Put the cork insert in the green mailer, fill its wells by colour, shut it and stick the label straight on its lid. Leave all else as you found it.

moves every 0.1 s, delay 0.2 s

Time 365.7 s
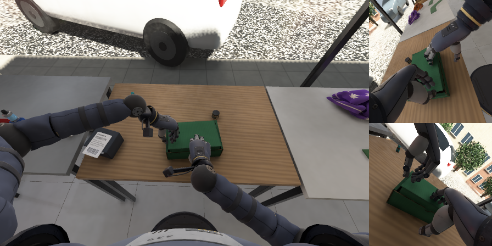C554 R507654320500597525502475597083t515499625i521596625m505597625r487595622l473594608e573632242 L482646331493598482406488468008t515465624i521442625m504442625r487441622l473439609e392585297 E500554

Rm499496500
Rm499496500
R500502500 L501503499500499500500
R500505500 L502509497500497500500
R500507500m500497500 L502513496500496500500
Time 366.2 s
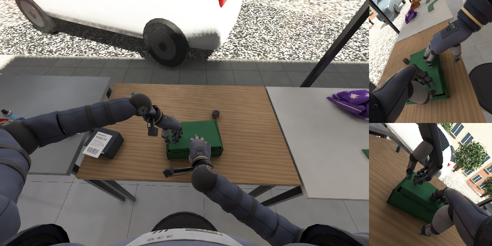C554 R507654320501597525502475597081t515499625i521595625m504595625r487595622l473594607e574632242 L484647331492598482406486469008t515465624i521442625m504442625r487441622l473439609e395585298 E500554

R500508499 L502513496500496500500
R500510499 L502512497500496500500
R501512500 L501510499
R501514500 L499512499
R501516500m501496502 L498514499i500496502
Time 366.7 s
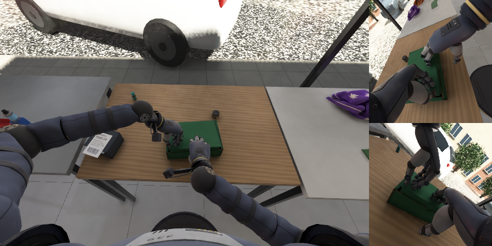C554 R507656320500597526502474596081t515499625i521595625m503595624r487595622l473594607e574632242 L485652330493598481408487464007t515465624i521443625m504443625r487441622l473439609e395588298 E500554

R501518501m501495503 L498517498i500495502m500495502
R501520502i500498501 L498519498i501493503m500495503
R501522502i500497501m501493504 L497522499i501492503m500494503
R501523502 L497523499t501499500i501491503m500493503
R501523503i500496501m502492505 L497524498i501489503
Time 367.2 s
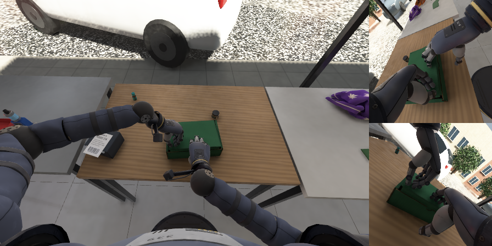C554 R507657322501595530502470595083t515499625i521597625m503597623r487595622l473594607e574632242 L486652332494598483408488462005t515466624i521447624m504445624r487441622l473439609e396589299 E500554

R501524504i500495501m502490505 L497525498t500498501i501488504m499492504
R501524504 Lt500498500i501487504m499491504
Ri500494501m502489505 Li501486504
Lt501498500i501486504m499490504
Ri501493501m502488505 Li501484504
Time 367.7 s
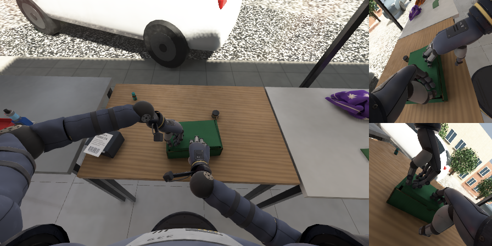C554 R507657322501594533502467594083t515499625i521597625m503598624r487596622l473594607e574632242 L486652333494598483408488462005t515465624i521447624m504445624r487441622l473439609e396589300 E500554

Ri501493500m502488504 Lm499489505
R501525503m503487504 Li501483505m499489505
R501526503 Lt501498500i501482505m499488506
Rm503487504 Li501481505
Rm503486504 Li501479505m499487506
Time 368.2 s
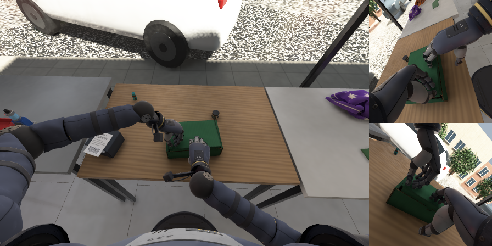C554 R507657322501594534503466594082t515499625i522594625m503597625r487596622l473594607e574632242 L486652332494598483408488462005t515465625i521446624m504444624r487441622l473439609e396589300 E500554

Ri499495501 Li501478504
Rm503485504 Lt501497499i502477504m500486505
R501526504 L497525499i502476504m500486506
Rm503484504 Li502476504m500485506
hold
Rm503484504 Li502475505
Rm503483504 Lm499485507
Ri499496501 Li502474505
Rm503483503 Lt501499500m499484507
Li502473505
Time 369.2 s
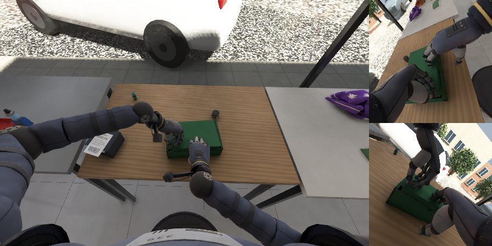C554 R507657323501594534503466594081t515499625i521593625m503596625r487596622l473595607e574632242 L486653332495599484408489462004t515464624i521445624m504443624r487441622l473439609e396589300 E500554

Ri500497500 Li502472505
Rm504483502 Lt500501500i502471505m499483508
Ri500498500m504482502 Lm499482507
Li502470504m499482507
R501527502 Lt499501500i502468503
Ri499499500 Lm499481507
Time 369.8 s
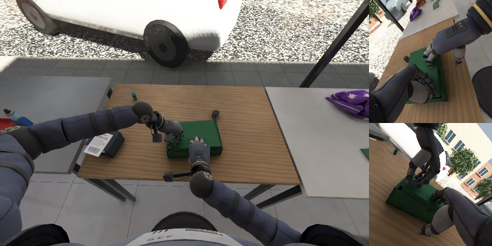C554 R507657323501594534503466594080t515499625i521593626m504596625r487596622l473595607e574632242 L486652332495599484408489462004t516464624i521446626m504443625r487441622l473439609e396589300 E500554

Li502467503
hold
R501528503i499499500m503481502 Li502468503m499480507
hold
Lm499480507
Lm499480507
Rm503481502
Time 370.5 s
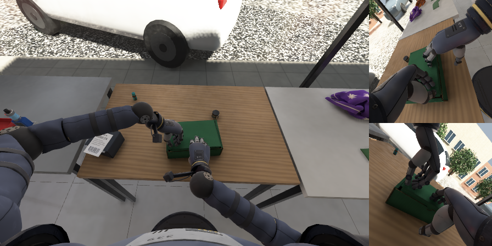C554 R507657323501594534503466594081t515499625i521594625m504596625r487596622l473595607e574632242 L486653332495599484408489462007t515465624i521442625m504443625r487441622l473439609e396589300 E500554

Ri499500500 Lm499479507
Ri499500500 Li503470503
Ri500501500
Rm503480502
R501528502 Lm499479507
Li503471503
Lm499478507
hold
Rm503479503
hold
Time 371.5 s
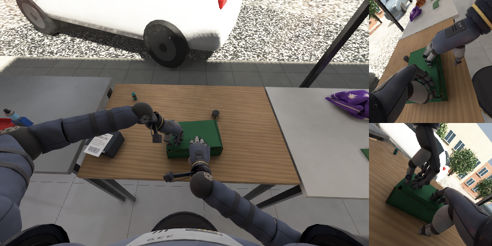C554 R507658323501594534503466594081t515499625i521595625m504596625r487596622l473595607e574632242 L486653332495599484408489462008t515465624i521441625m504442625r487441622l473439609e396589300 E500554

hold
Li503472503
L499524500i503473503m499478507
Ri501499501
Rm502478502 L499525500
Rm502477502 Li502474503m498477507
Ri500499500
L499524500i502475504
R500528503
Rm502477502
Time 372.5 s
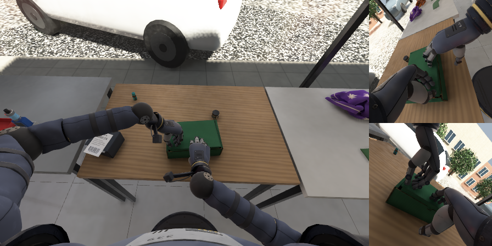C554 R507658323501594534503466594081t515499625i521595626m504596625r487596622l473595607e574632242 L486653332495599484408489462008t515465624i521441625m504442625r487441622l473439609e396590300 E500554

Ri500500499m502477502 Lm499478506
Li503474502
Rm502476502
hold
Li503475502
L499525500m499479506
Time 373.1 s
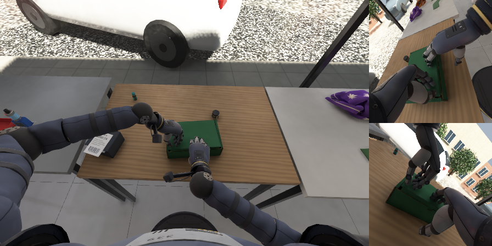C554 R507658323502594534503466594081t515499625i521595625m504596625r487596622l473595607e574632241 L486653332495599484408489462008t515465624i521441626m504441625r487441622l473439609e395590299 E500554

Ri500500501
Lm500479507
L499525500
Lm500479508
Rm503477502 L498525499m499479508
Lm499480508
Li502476504
L498526499
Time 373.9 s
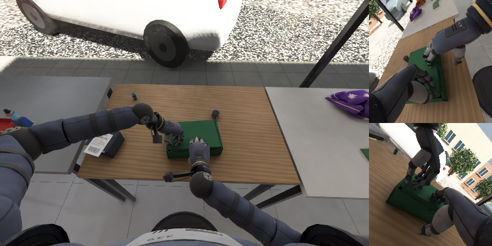C554 R507658323501594534503466594081t515499625i521595626m504596625r487596622l473595607e574632242 L486653332495599484408489462008t515465624i521441624m504441624r487441622l473439609e396590299 E500554

Lm499481508
Ri500499499 Li502476504
R501528502 Li501477504
hold
Li501478504m500481508
Ri500500501
Rm502476502
Li501479504m500481508
hold
Lm500482508
Li501480504
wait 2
L497526499
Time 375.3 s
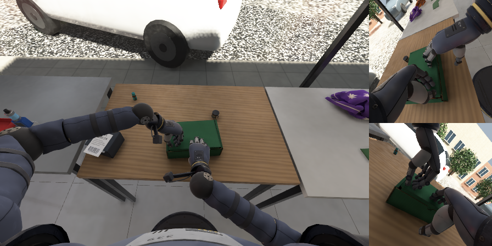C554 R507658323501594534503466594081t515499625i521594626m504595625r487596622l473595607e574632241 L486654332495599485408490462007t515465624i521443625m504443624r487441622l473439609e395590299 E500554

Ri500501500 Lm500481508
Ri500501499
Rm502476501
R500528503
Li500484503
R500526501i500499501 L497523499i500491502
Rm502482502 L497524499i500492502
L497525499i500492502
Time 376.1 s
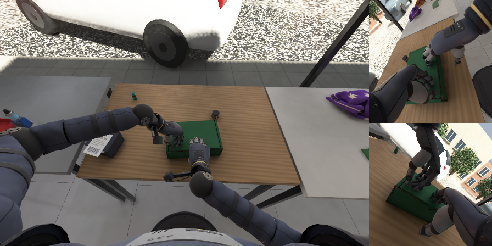C554 R507659323501594533502467594079t515499625i521595625m505591625r487596622l473595607e574632241 L486654332495599484408489462010t515465624i521437627m504441626r487441622l473439609e396590299 E500554

R500527501m501483502 L496525499i500492501m500481506
L495526499i500492501
Rm501484503 Li500493501
Rm501485503 L495526499
Rm502486503 Li499494502m500479507
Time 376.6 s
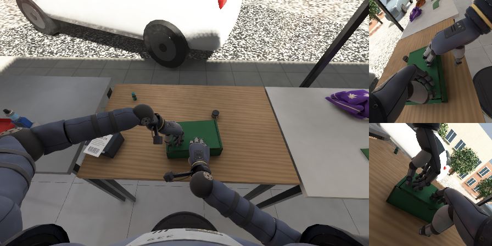C554 R507659323501594533502467594079t515499625i521594626m505591625r487596622l473595607e574632241 L486655332496599484408490462009t515465624i521439626m504443625r487441622l473439609e396591299 E500554

R501527501
Rm502486503 L495527499i499494502m500478507
Rm501487504 Li500494502
Li500494502m500477507
R500527503m501487503
R501528503 Li500495502m499476507
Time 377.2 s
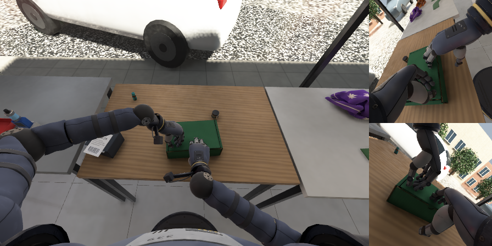C554 R507659323501594533502467594080t515499625i521594626m505593625r487596622l473595607e574632241 L487655333496599484408490462008t515465624i521440626m504443625r487441622l473439609e396591299 E500554

Rm502487503
hold
R501527504 Li500495501m499476507
L493527499
Rm502487504 Lm499476507
Lm499475507
Li501496501
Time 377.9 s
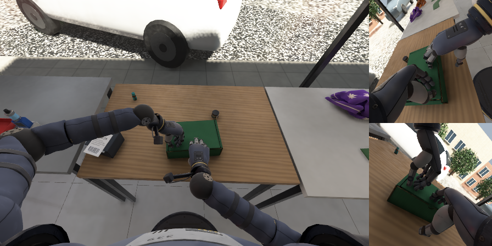C554 R507660322501594534502466594080t515499625i521594626m504594625r487596622l473595607e574632241 L487655333496599485408491462008t515465624i521441626m504443625r487441622l473439609e396591299 E500554

Rm501488503
R501522504 L494522499i501497501
R501513504 L494513499
R501503504t500507500i500493500m500488501r501493499l500492502 L494502499t500509500i501489500m499466505r500491500l500492500
R501494503t500511500i500489500m500488500r501489499l500488502 L494492500t500513500i500484499m500465503l500491500
R501482503i500490500r500489500l500487501e499498513 L488482499i500491499m500465501r500491500l500491500
R504467505496499501500t500510500i500490500m500488499r500488500l500492499 L475475494498501499500i499498499m500478498r500494500l500493500
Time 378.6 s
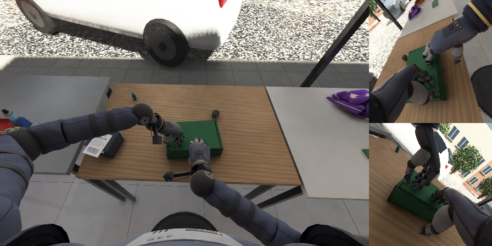C554 R507658321501595530502470595077t515500625i521593626m505592627r487594622l473592608e574632240 L485654330494598483408488462016t515466624i522436627m504435626r487439622l473437609e395590297 E500554

R507467508496495500500t500509500i500489500m500487500r500488500l500491499 L466473486497502495500i500503500m500513498
R508480512494489498500t500510500i500489500m500487500r500488500l500489500 L463477478494503489500m500522499
R511492518492485497500t500509500i500487500m500487500r500488500l500488500 L466483476492503485500m500523498
R515498522492484497500t500510499i500486499m500487499r500488500l500488500 L471488480493502483500i500501500m500513498
R517500523492484497500t500511499i500487499m500494499r500488500l500495500 L474490484494500482500
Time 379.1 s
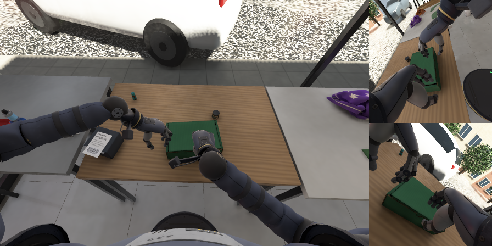C554 R510645324500598519490481598039t515518625i521573626m504570626r488573622l473571609e576631248 L470640322504597476406495466039t515478624i521428626m504419627r487429622l473426609e381582288 E500554

R517500522492483497500t500511500i500494500m500495500r500495500l500495500 L474492487495499481500
R516499522493483497500t500510500i500497500r500496500 L472495491497497481500
R515499522493484497500t500504499i500497499m500496499 L470498494499496482500
R515500522492484497500t500502500i500498500m500499500 L469501497500494483500
R516500523492484497500t500505498i500497499m500498499 L468504499501492483500
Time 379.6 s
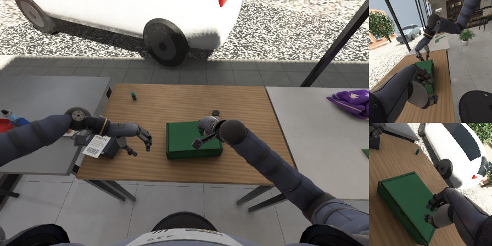C554 R519644335502600506462495592013t515532624i521560625m504560626r488561622l473562609e588622263 L457635315534589468409522465034t515478624i521429626m504428625r487428622l473426609e367579267 E500554

R517500523492484497500t501513496i500494498m500497499 L467506499503490484500e493496477
R516500522492483497500t500501500i500499500m499500500 L466509500504489485500e495498478
R514500520493485498500t500503500i500498500m500499500 L467510501504488488500e497502479
R511500516495488498500t499494503i500504502m500502501 L472510501504489491500e500509480
R509500514495489498500i500503501 L476510500504491493500e503517477
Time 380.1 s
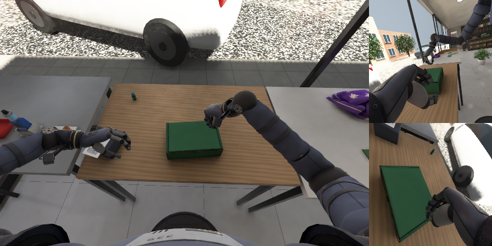C554 R529644348509599491434513574001t515540622i521555624m504557625r488559622l473561609e593611277 L438636315566573482429551451034t515478624i521429626m504428625r487428622l473426609e362577253 E500554

R509500513496490498500 L474512499505490494500e506522472
R508500511497492499500 L467515498506486494500e510526466
R506500507497494499500 L462517496506484495500e513527464
R502500503 L461518494506483497500e515525465
L461518493507483499500e518525465
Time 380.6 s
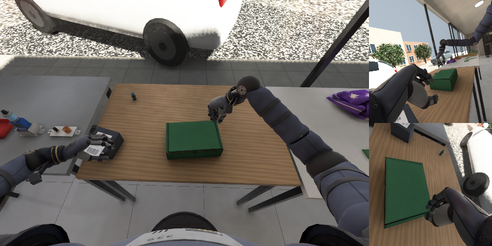C554 R534643355514598485422520559007t515536625i521558626m504558625r488559622l473561609e592605285 L422642316576564506449565443034t515478624i521429626m504428625r487428622l473426609e364586238 E500554

L462518492507483500500e524529466
L464517491507483502500e528530468
R501500500 L466517489507482504500e529527471
L471516490506483504500e529524476
L478515493506484505500e529522481
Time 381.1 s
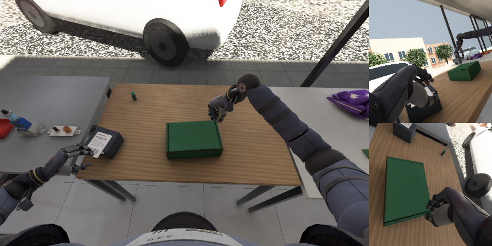C554 R534643355515598485421521557007t515535625i521558626m504558625r488559622l473561609e591604287 L400651313569561538469573439034t515478624i521429626m504428625r487428622l473426609e375601219 E500554

L487512499505488505500e525519489
L495508508502493503500e518516501
L499504512e511512508
L500502507
hold
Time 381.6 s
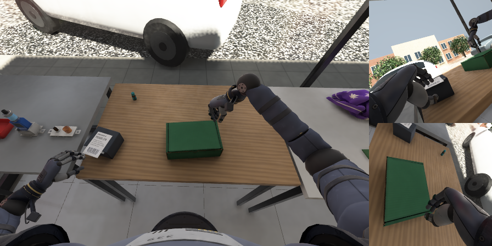C554 R534643356515598485421521558007t515535625i521558626m504558625r488559622l473561609e591604287 L391658313554562557478576439034t515478624i521429626m504428625r487428622l473426609e389612211 E500554

hold
hold
hold
L505501504503499500500
L510503507505498499500t500497500i500505500m500504500r500505500l500504500e516514503
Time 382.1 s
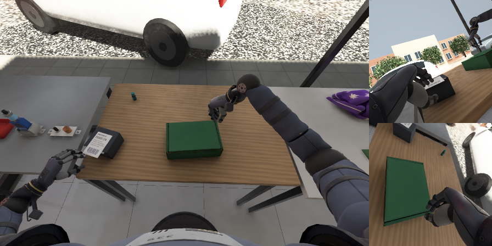C554 R534643356515598485421521558007t515535625i521558626m504558625r488559622l473561609e591604287 L391658314554562557478576439034t515478624i521429626m504428625r487428622l473426609e390613213 E500554

L511502514503498499500t500496500i500506500m500505500l500505500e518516509
L510500520t500496500i500506500m500505500r500506500e513514514
L507500519t500496500i500506500m500505500r500506500l500505500
L504501514t500496500i500506500m500505500r500506500l500505500
L502500507t500496500i500506500m500505500r500506500l500505500
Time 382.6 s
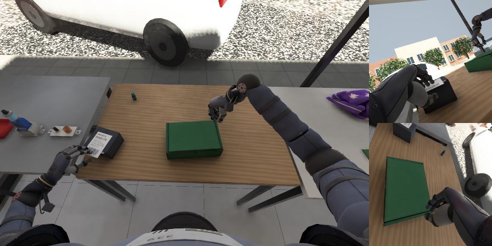C554 R534643356515598485421521558007t515535625i521558626m504558625r488559622l473561609e591604287 L396659321553559561480579442025t515474624i521435626m504434625r487434622l473431609e396619216 E500554

Lt500496500i500506500m500505500r500506500l500505500
Lt500496500i500506500m500505500r500506500l500505500
Lt500495500i500507500m500505500r500501499l500505500
Lt500495500i500507500m500505500l500505500
Lt500495500m500501500l500505500
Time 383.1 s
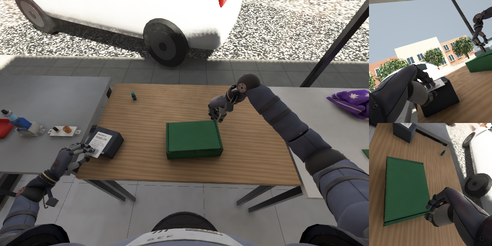C554 R534643356515598485421521558007t515535625i521558626m504558625r488559622l473561609e591604287 L397658324553559561480579442010t515468624i521444626m504441626r487441623l473439609e397620219 E500554

Lt500494500l500505500
Lt500495498i499504498m500503498l500508500
Lt501491497i499507498m500505498
Lt501490496m500506498r501501500
L500500500t501489496
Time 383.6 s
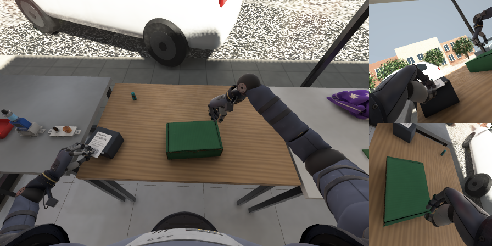C554 R534643356515598485421521558007t515535625i521558626m504558625r488559622l473561609e591604287 L397658324553559561480579442005t515466625i521449626m504442626r487441621l472448610e397620219 E500554

L500495501t501489497i499508497
L501490502t501491497i499510496m501505497
L501484504
L502480505t500494498m500502499
L502476505t500495499i499508497m500500501
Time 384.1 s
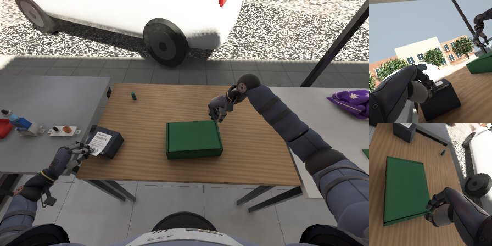C554 R534643355515598485421521558007t515535625i521558626m504558625r488559622l473561609e591604287 L397656324553559561480579442000t515461623i521449626m504446624r488442621l473451609e397620218 E500554

L502475505t499499500i499506498m500499501e491492495
L501472506m500501500e489491495
L502471506t501496499e490491495
L502469504t501494498e490490495
L502468502m500502499e490489494
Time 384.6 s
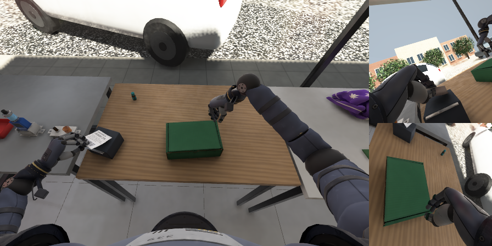C554 R534643355515598485421521558007t515535625i521558626m504558625r488559622l473561609e591604287 L398641328553559561480579442000t515462624i521452625m504447625r488442621l473451609e392616215 E500554

L505468502t501493498i499505498m500503499e489489494
L511471504499501500500e489489496
L526481509497502500500e489490502
L541493513495503499500e488491508
L549499515494504499500
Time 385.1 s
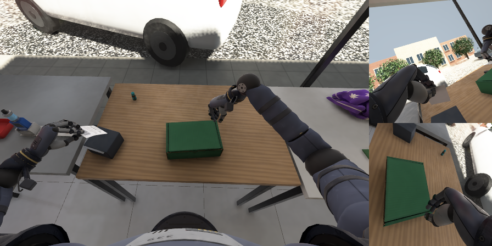C554 R534643356515598485421521558007t515535625i521558626m504558625r488559622l473561609e591604287 L402625330554560559479578441000t515462624i521451625m504448624r488442621l473451609e386610212 E500554

L550500516493504500500t502492497i499507497m501503498
L550500515493504500500t502490497
L551500514494504500500i499508497m500504498e480486531
L552500512494504499500e478482537
L551501509494503499500e480479542
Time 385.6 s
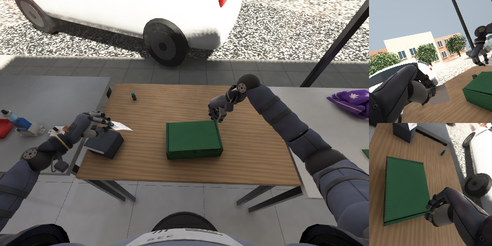C554 R534643355515598485421521558007t515535625i521558626m504558625r488559622l473561609e591604287 L430625337558566547475570433000t515461623i521451625m505448624r488442621l473451609e378605221 E500554

L547501506497498500500
L542501503501492499500
L541501501503489499500
L542501499503488499500t501492497i499506497e508509531
L542502498504487499500t502491497i499507497
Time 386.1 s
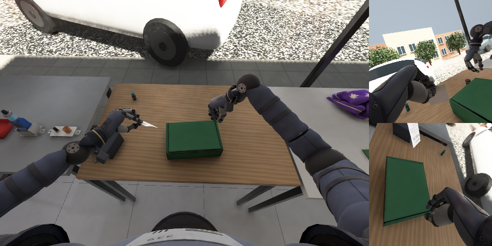C554 R534643355515598485421521558007t515535625i521558626m504558625r488559622l473561609e591604287 L453625340558568545478567429000t515462624i521452625m504448624r488442621l473451609e369595242 E500554

L544503496504488499500t501494498i499505498
L544501495504488499500t502492498i500503499m501502499
L544502495504487499500
L544502495504487499500
L544502495504488499500
